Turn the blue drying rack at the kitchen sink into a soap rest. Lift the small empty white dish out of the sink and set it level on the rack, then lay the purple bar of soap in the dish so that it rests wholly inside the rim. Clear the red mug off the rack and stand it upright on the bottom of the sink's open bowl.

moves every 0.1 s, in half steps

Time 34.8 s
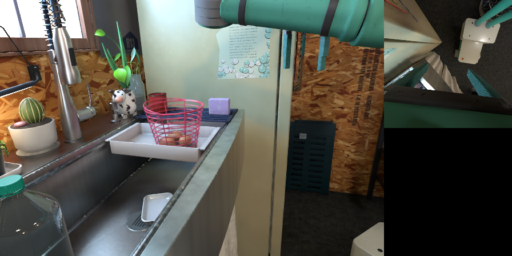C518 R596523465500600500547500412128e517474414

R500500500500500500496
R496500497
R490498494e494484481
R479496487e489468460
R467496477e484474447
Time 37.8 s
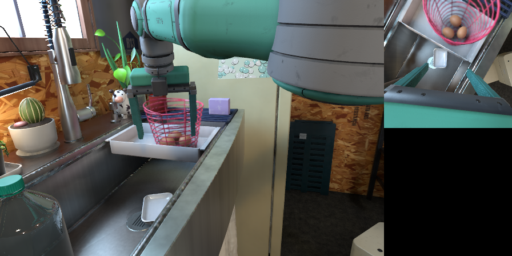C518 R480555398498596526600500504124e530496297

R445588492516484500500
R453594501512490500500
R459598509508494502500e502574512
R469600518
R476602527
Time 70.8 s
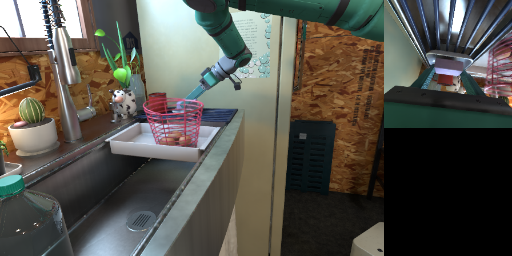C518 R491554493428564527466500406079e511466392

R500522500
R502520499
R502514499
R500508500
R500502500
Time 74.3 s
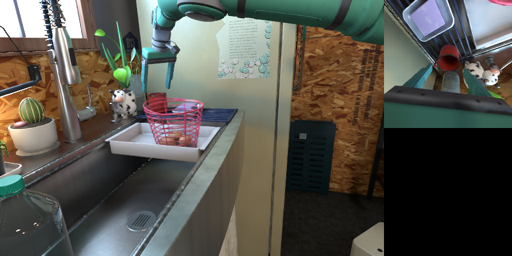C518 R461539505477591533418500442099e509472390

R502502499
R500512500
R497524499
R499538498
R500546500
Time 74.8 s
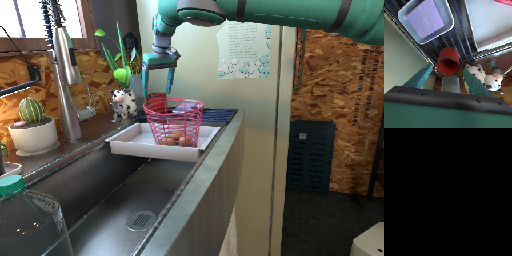C518 R461544505477591533418500442099e509474390

R500540500
R500528500
R500514500
R500504500
hold
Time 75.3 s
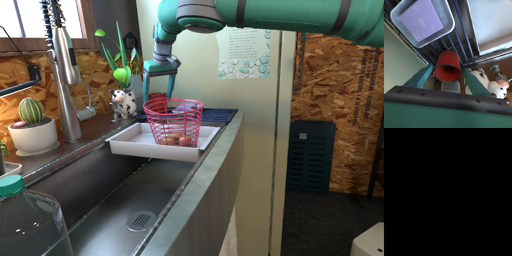C518 R461551505477591533418500442099e508478390

R500498500500500500460
hold
hold
hold
hold
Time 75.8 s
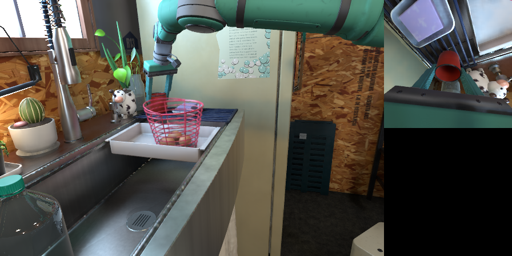C518 R461551505477591533418500442074e508477390

hold
R499488498
R501474497
R499458487
R499448473500498500500
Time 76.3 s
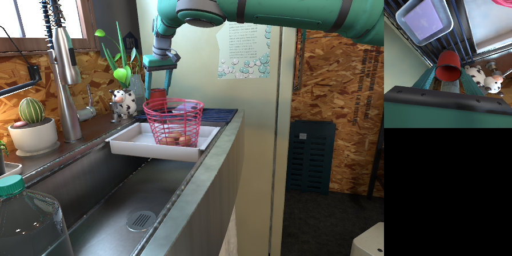C518 R461545503476591533418500442074e508475388

R495440450502492499500
R491438431500488500500
R487442411500482500500
R487446407499478498500
R481450401499476498500
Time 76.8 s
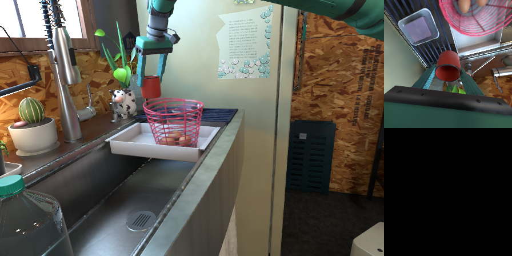C518 R458530484472591530427500432074e509463371

R481454401499476498500
R478460395500474500500e508488420
R476466396500474500500e507498423
R473476394499474498500
R473478394500476500500e513498429
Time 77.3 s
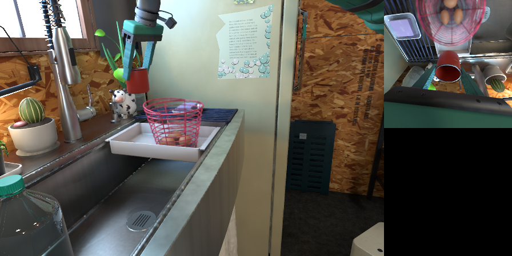C518 R452520456466591523445500416074e512457350

R472492392500476500500e509518426
R471506390500474500500e513516429
R471518395498474501500
R475532397499476498500
R478548403499476498500
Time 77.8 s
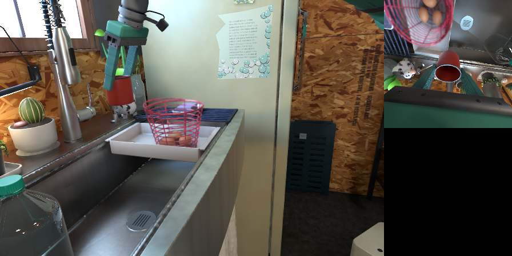C518 R444524424462591513468500405074e516461331

R481560408500474500500
R485570417498474501500
R490578421500474500500
R496582427500476500500
R498586430500476500500
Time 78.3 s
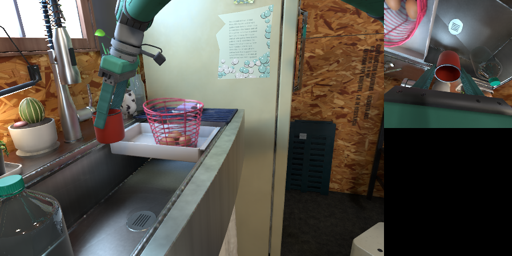C518 R441545402459591503492500400074e520468318

R502590437500476500500
R504592441500478500500
R506594444499482498500
R506596446499488498500
R508598452500494500500
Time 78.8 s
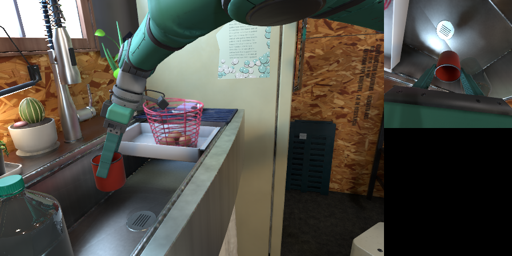C518 R442569388460592497508500400074e521480311

R508598457e510564474
R506598465
R505596472
R505584481
R503568489
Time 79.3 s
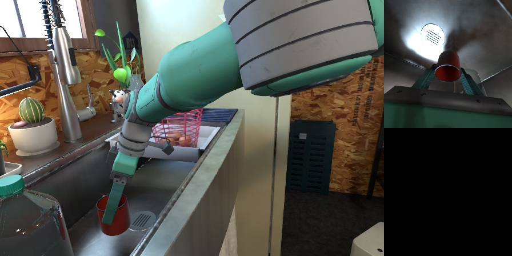C518 R443597379460591497509500400074e523496306

R502546495
R501526497
R500510500
hold
hold
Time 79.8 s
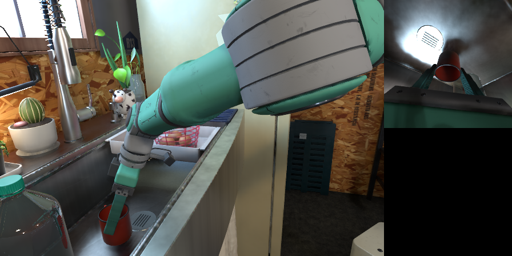C518 R443602378460591497509500400074e523501307

hold
R502508499
R500516500
R500518500
R500516500
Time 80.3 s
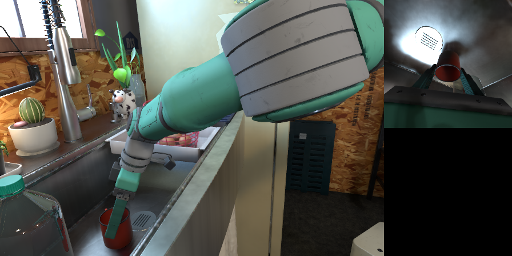C518 R444605378460591497509500400074e523502307

R500510500
hold
hold
R500502500500500500520
hold
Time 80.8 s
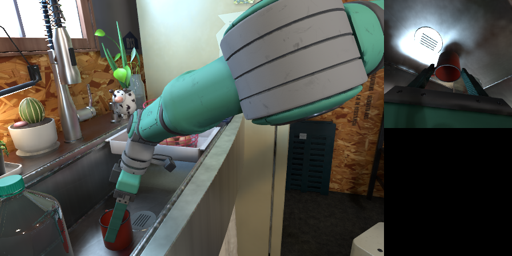C518 R444606378460591496509500400087e523503307

hold
hold
R500496500
R502488499
R504476500
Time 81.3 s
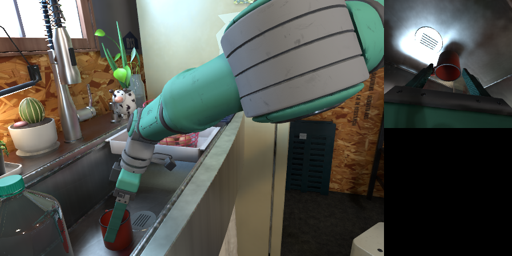C518 R444605378460591496509500400094e523503307

R507454501
R512434500
R508416498
R503408501e509446488
R501416502
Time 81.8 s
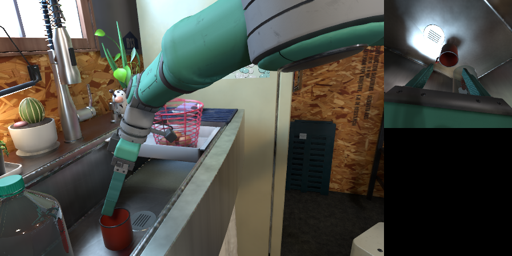C518 R446584378459591497509500400094e525490304

R500434500
R500454500
R500472500
R498486501
hold
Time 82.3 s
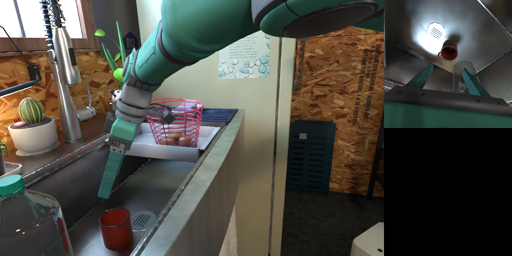C518 R445575378460591496509500400094e526483303

hold
hold
hold
hold
hold
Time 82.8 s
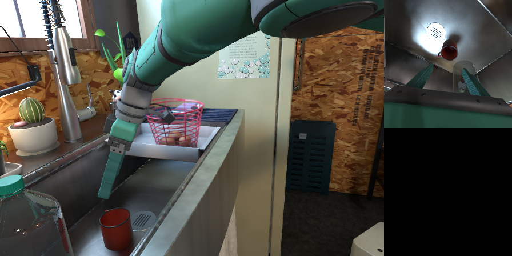C518 R445575378460591496509500400094e526483303

hold
hold
hold
hold
hold
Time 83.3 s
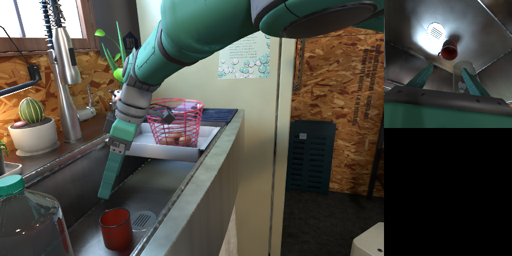C518 R445575378460591496509500400094e526483303

hold
hold
hold
hold
hold
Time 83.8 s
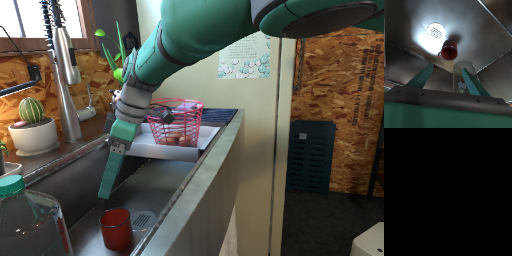C518 R445575379460591496509500400094e526483303

done
